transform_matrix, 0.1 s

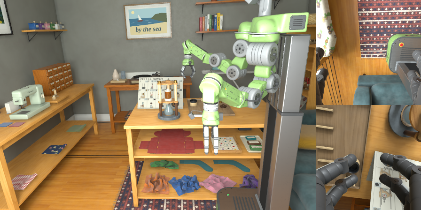R 438 -539 308, 1 0 -100, 97 25 1, 35, tips 18 -25 147, 18 26 147, -18 25 147, -18 -25 147. L 325 475 219, 1 0 -100, 0 -100 0, 126, tips 18 74 147, 18 -74 147, -18 -74 147, -18 74 147. Base. Camera 394 1386 685, 15 -94 -31, -99 -14 -5
right matrix: -0.248 0.969 0.011 0.438 0.969 0.248 0.004 -0.539 0.001 0.011 -1.000 0.308; gripper: 0.035; thumb: 0.018 -0.025 0.147; index: 0.018 0.026 0.147; middle: -0.018 0.025 0.147; ring: -0.018 -0.025 0.147
left matrix: 1.000 0.001 0.007 0.325 0.001 -1.000 0.004 0.475 0.007 -0.004 -1.000 0.219; gripper: 0.126; thumb: 0.018 0.074 0.147; index: 0.018 -0.074 0.147; middle: -0.018 -0.074 0.147; ring: -0.018 0.074 0.147
base: 0.000 0.000 0.000

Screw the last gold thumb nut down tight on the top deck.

right matrix: -0.573 0.819 -0.003 0.398 0.819 0.573 0.006 -0.569 0.006 0.000 -1.000 0.285
left matrix: 1.000 0.001 0.005 0.325 0.001 -1.000 0.004 0.475 0.005 -0.004 -1.000 0.219
